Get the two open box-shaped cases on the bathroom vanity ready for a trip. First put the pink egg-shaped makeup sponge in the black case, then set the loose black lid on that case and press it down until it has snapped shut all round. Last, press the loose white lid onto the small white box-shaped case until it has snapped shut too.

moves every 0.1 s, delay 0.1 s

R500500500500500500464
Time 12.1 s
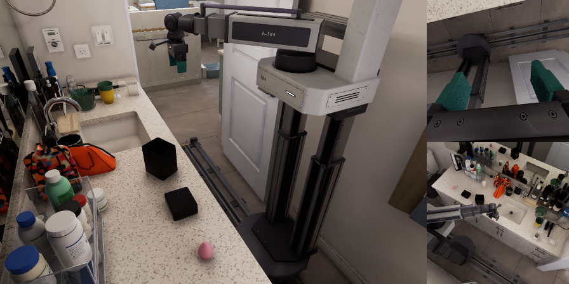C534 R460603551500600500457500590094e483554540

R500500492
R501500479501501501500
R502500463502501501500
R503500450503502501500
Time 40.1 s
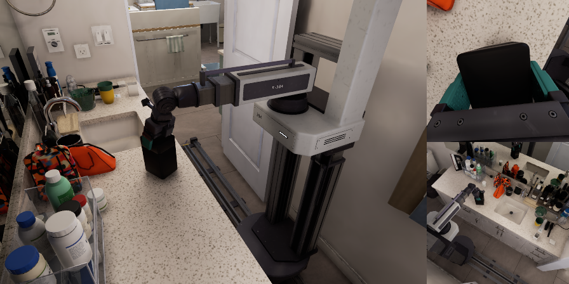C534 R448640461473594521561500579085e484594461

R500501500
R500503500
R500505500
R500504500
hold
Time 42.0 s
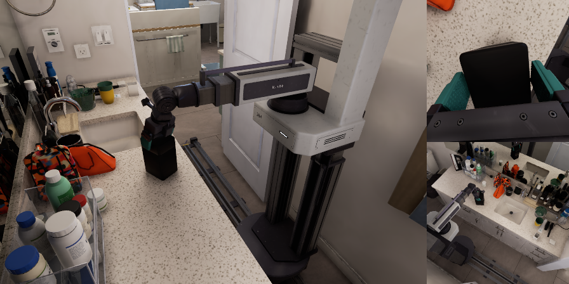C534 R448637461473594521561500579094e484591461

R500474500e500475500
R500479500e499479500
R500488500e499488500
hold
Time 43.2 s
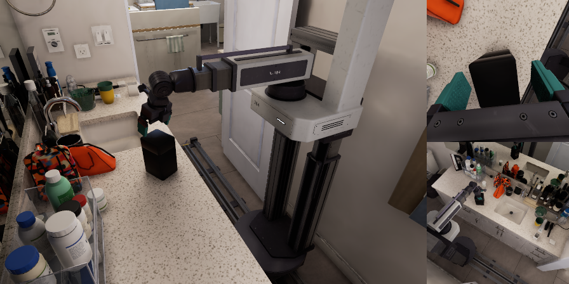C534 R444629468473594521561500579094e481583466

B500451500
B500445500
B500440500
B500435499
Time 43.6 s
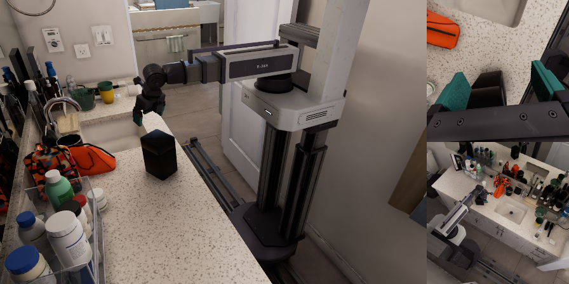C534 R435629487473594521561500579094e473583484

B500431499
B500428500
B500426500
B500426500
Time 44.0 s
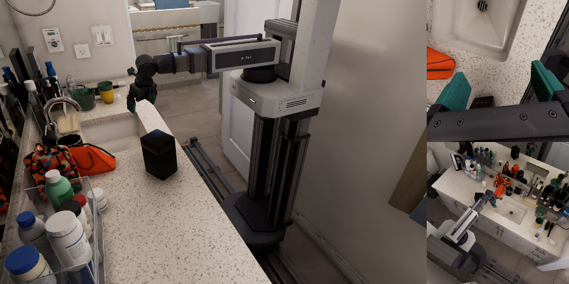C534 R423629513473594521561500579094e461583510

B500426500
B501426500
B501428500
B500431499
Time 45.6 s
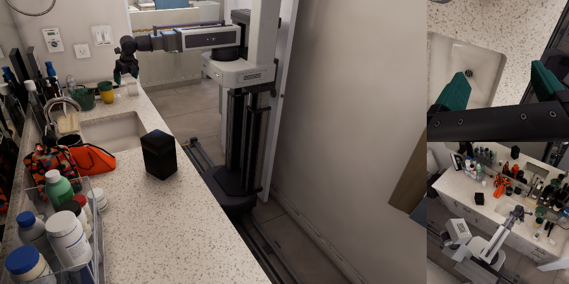C534 R389629584473594521561500579094e425583584

hold
hold
R495500512500502500474
R489500526501504500500
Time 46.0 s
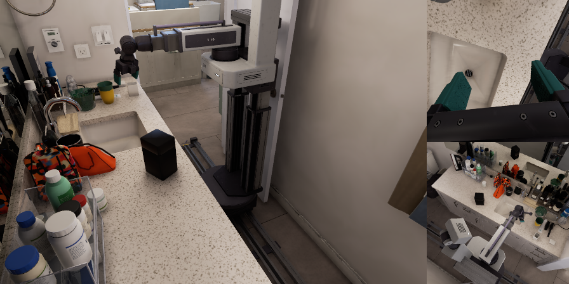C534 R389629584473594521561500579094e425583583

R482500540501506500500
R479500548501507500500
R478499552501507500500
R477499553502507501500
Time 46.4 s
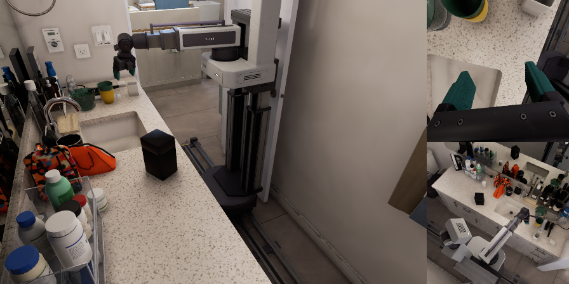C534 R382629600475594523568500574074e419583593

R477499553502507501500
R477500553501508500500
R477499553501508500500
R477499553501508500500
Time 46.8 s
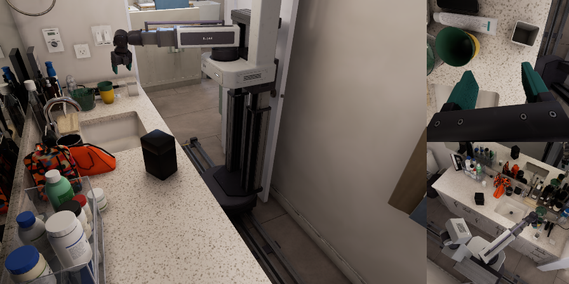C534 R372629624478594527576499565068e407583613

R477499553502508501500
R477499554502507501500
R476499554501507501500
R476499553501507501500
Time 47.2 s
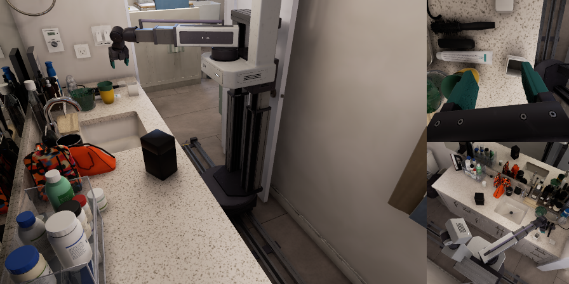C534 R363629645480593530582499557068e397583629

R477499552501508501500
R477499553501508501500
R477499553501508501500
R477499551501507501500
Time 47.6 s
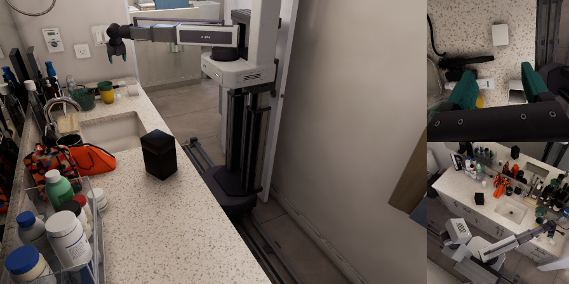C534 R355629664482593533587499549068e389583641

R481499542501505501500
R486499532501504501500
R493499517
R497499506
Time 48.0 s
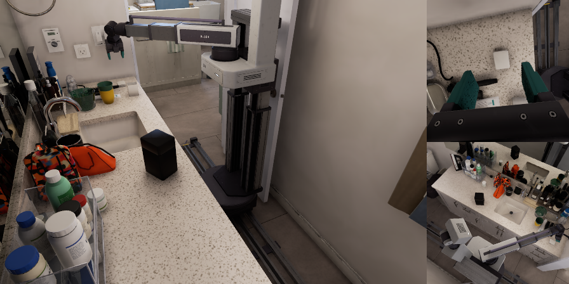C534 R348628679484592534590500543068e381583655

hold
hold
R500501500
R500506500e500506500
R500513500e500513500
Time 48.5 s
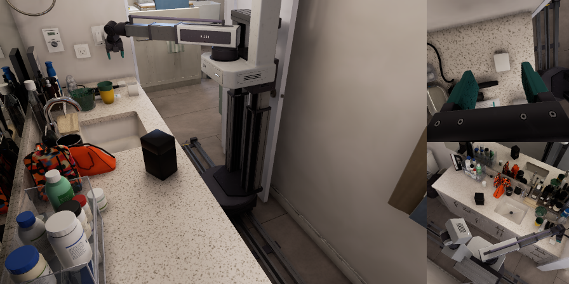C534 R348629680484592535590500543068e380583657

R500521500e500520500
R500527500e499523501
R500531500e498525502
R500531500e498524502
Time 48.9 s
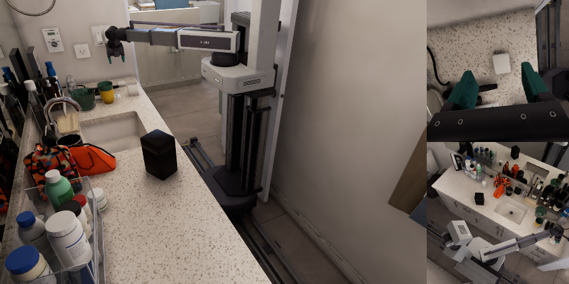C534 R348638680484593534590500543068e380593657

R500530500e499524501
R500530500e499524500
R500530500e499524500
R500530500e499524501
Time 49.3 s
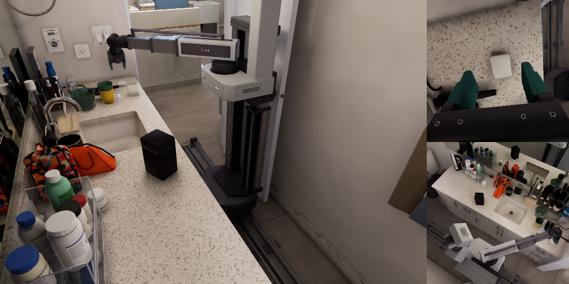C534 R348648680484593534590500543068e379603657

R500530500e500524500
R500530500e500524500
R500530500e500524500
R500528500e500524500
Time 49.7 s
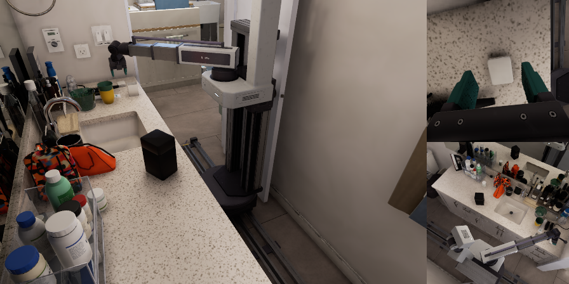C534 R348658680484593534590500543068e379613657

R500524500e501524498
R500517500e501518498
hold
hold
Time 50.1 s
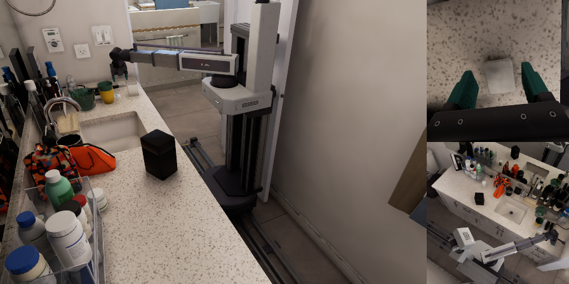C534 R348665680484592535590500543068e380620657

hold
R500503500
R500510500e500510500
R500517500e500517500
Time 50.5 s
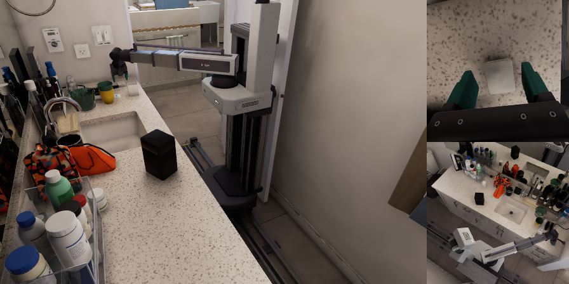C534 R348666680484592535590500543068e380620657

R500519500e500519500
R500514500e500514500
hold
hold
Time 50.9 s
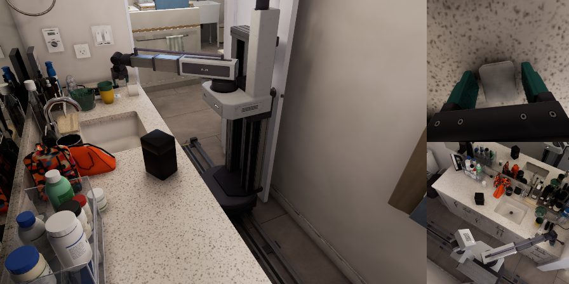C534 R348672680484592535590500543068e380627657

hold
R500499500500500500470
hold
hold
hold
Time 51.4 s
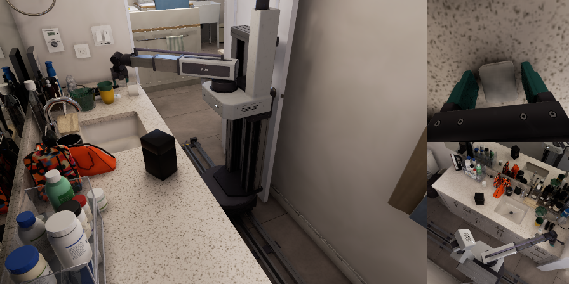C534 R348671680484592535590500543068e380627657

hold
hold
hold
hold
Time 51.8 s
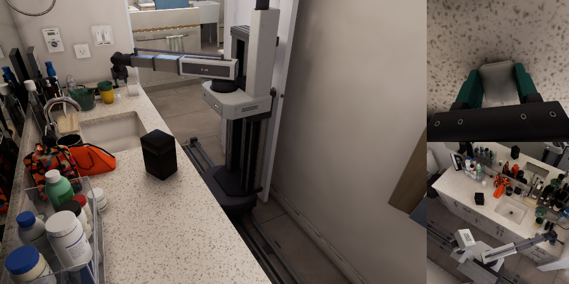C534 R348672680484592535590500543050e380627657

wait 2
R500499500
R500493500e499493500
R500484500e499484500
R500475500e500478499
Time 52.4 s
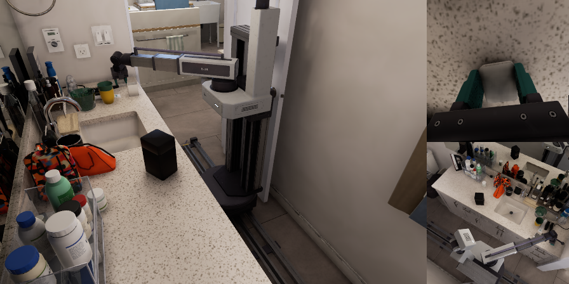C534 R348670680484592535590500543049e380626657

R500470500e501476498
R500469500e501475497
R500470500e500476498
R500471500e500476499
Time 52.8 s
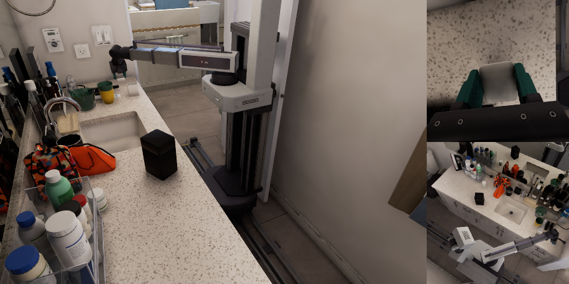C534 R348660680483592536590500543049e380616656

R500474500e499476501
R500481500e498479502
hold
hold
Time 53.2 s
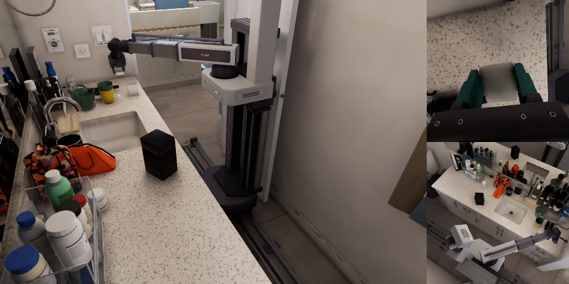C534 R348651680484592535590500543049e380607656

hold
R503501495499496499500
R506501490499491499500
R510501485498485498500
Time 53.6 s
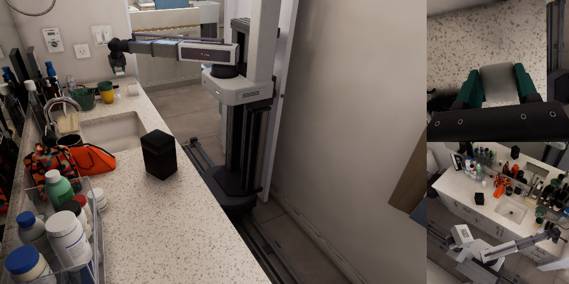C534 R348651679483593534589499546049e380606656

R513501482498482498500
R514501481498480498500
R514501480498480498500
R513501480498480498500
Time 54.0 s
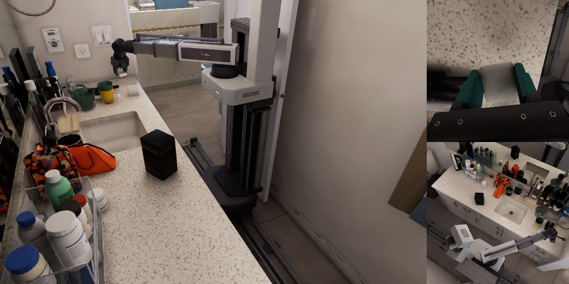C534 R353652672478594527574499567049e387606653

R514502480498480498500
R514501481498480499500
R514501481498480500500
R513500481499480500500
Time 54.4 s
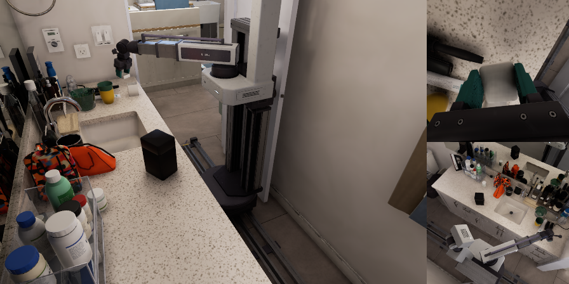C534 R359652664473595518553499585049e395606650

R514500480499480500500
R514500480499480500500
R514500481499480501500
R513499481500479502500
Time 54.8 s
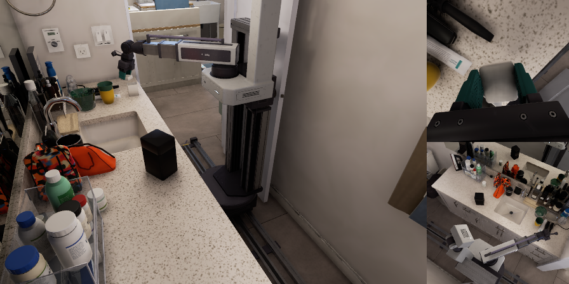C534 R364652656469595509527500596049e403606647

R514499480500480502500
R514499480500480502500
R514499480499480502500
R514499480499480503500
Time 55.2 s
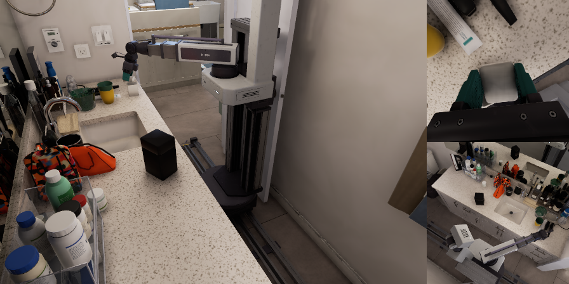C534 R370652648466594499499500600049e410606643

R514498481500481503500
R511498484500484503500
R508499489500488502500
R504500494500493501500
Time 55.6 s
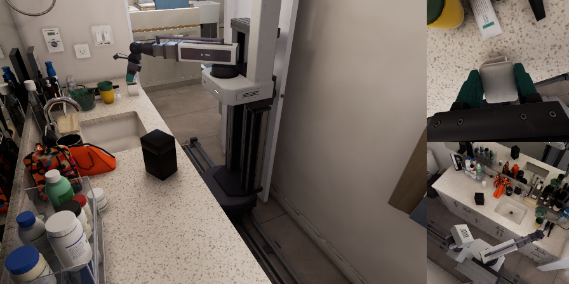C534 R375651641463592490474500596049e417606641

hold
hold
hold
R500501500
R500505500e500505500
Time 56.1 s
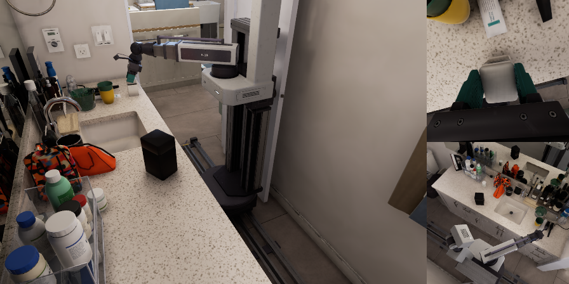C534 R375651640463592489471500596049e418606640

R500509500e500509501
R500508500e500508501
R500504500
hold
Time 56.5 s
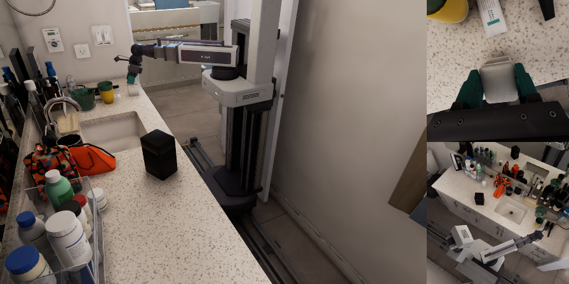C534 R375653640462592489471500596050e418609640

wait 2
R500499500
R500496500
R500495500
hold
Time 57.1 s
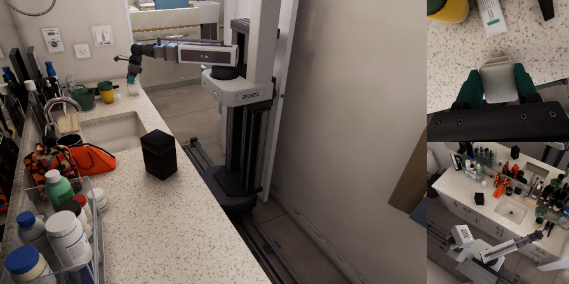C534 R375653640463592489471500596049e418608640

hold
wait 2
R500500500
R500502500
R500504500
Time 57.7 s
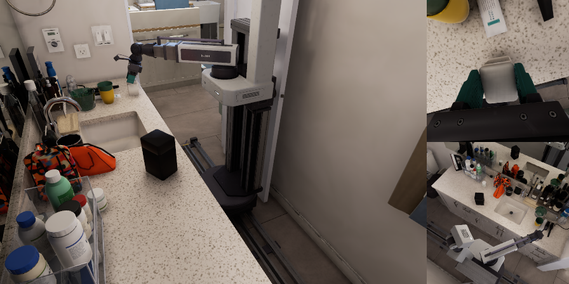C534 R375652640463592489471500596049e418607640

R500505500
hold
hold
hold
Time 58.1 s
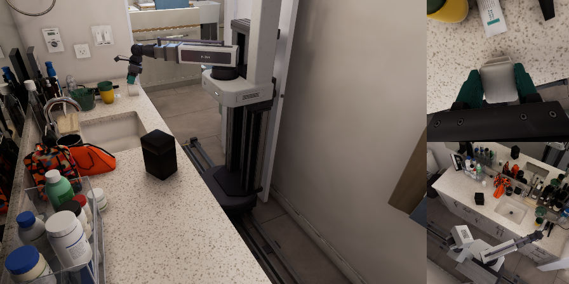C534 R375653640463592489471500596049e418609640

R500500500500500499540
R500500500500500499540
R500500500500500500540
R500500500500500500540
hold
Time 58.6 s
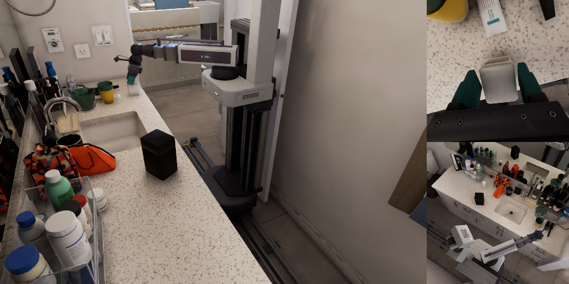C534 R375653640463592489471500596067e418608640

hold
hold
hold
hold
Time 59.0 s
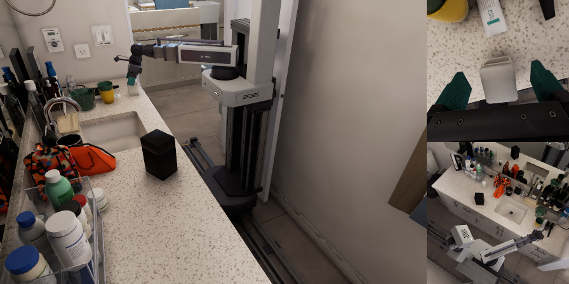C534 R375653640463592489471500596094e418608640

hold
R500498500
R500493500e500493500
R500484500e500485500
R500476500e501478500
R500469500e503475501
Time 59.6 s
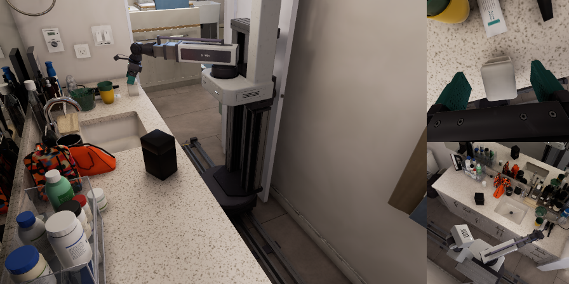C534 R375651640463592489471500596094e418606640

R500469500e503476501
R500470500e502476501
R500470500e501476500
R500471500e500476500
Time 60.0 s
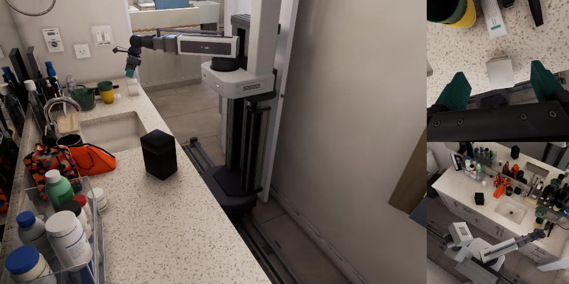C534 R375640640462592489471500596094e418596641

R500475500e498476500
R500483500e498482500
hold
R500500500
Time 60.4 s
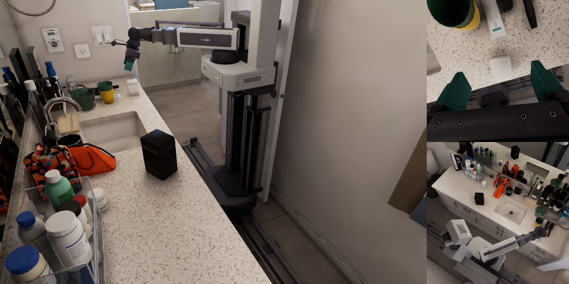C534 R375631640463592489471500596094e418586640

hold
hold
hold
hold
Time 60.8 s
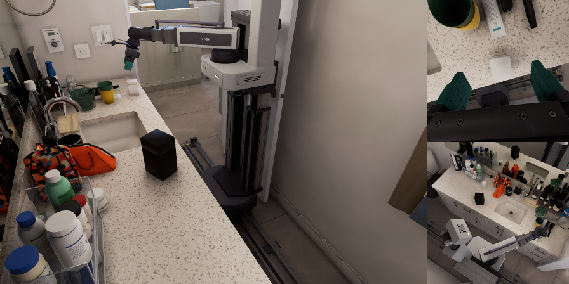C534 R375631640463592489471500596094e418586640

hold
hold
hold
hold
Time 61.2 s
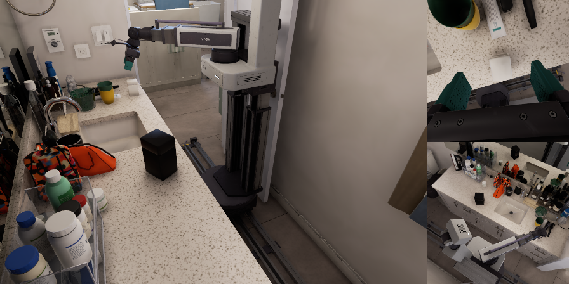C534 R375631640463592489471500596094e418586640

hold
hold
hold
hold
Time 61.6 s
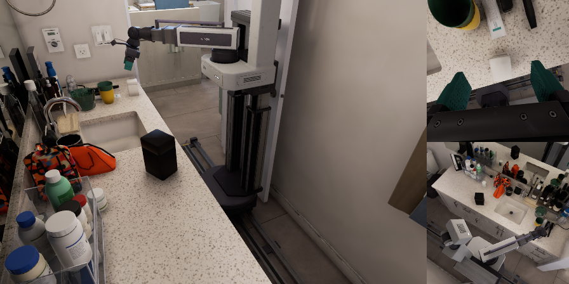C534 R375631640463592489471500596094e418586640

done
